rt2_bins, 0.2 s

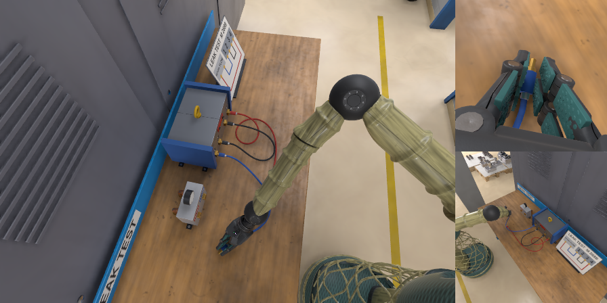R 766 -15 30, 36 59 -72, 85 -52 0, 17. Base. Camera 669 46 1066, 20 -40 -89, -94 -33 -6

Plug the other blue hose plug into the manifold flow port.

0 124 123 142 128 128 128 255 128 128 128
